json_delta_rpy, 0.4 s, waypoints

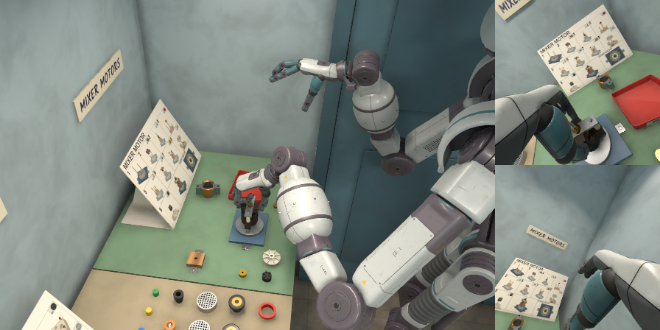R 628 -8 423, 54 21 -81, 82 9 57, 119, tips 21 -14 152, 30 130 154, 6 130 154. L 623 245 117, 0 0 -100, -92 -40 0, 34, tips 21 -21 153, 21 -96 155, 9 -55 92. Base. Camera 86 1158 1156, 40 -66 -63, -85 -52 1

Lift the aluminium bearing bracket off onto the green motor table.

{"right": {"position": {"x": 0.1, "y": 0.0, "z": 0.0}, "thumb": {"thumb_x": -0.1, "thumb_y": 0.1, "thumb_z": 0.0}, "index": {"index_x": 0.1, "index_y": -0.2, "index_z": 0.1}, "middle": {"middle_x": 0.0, "middle_y": -0.2, "middle_z": 0.1}}, "left": {"position": {"x": -0.1, "y": 0.1, "z": 14.2}, "grip": 0.15, "thumb": {"thumb_x": 0.2, "thumb_y": -12.4, "thumb_z": -1.1}, "index": {"index_x": 1.3, "index_y": 12.5, "index_z": -1.1}, "middle": {"middle_x": 0.0, "middle_y": 0.8, "middle_z": -6.9}}, "base": {"forward": 0.0, "left": 0.1, "turn_left": 0.0}}
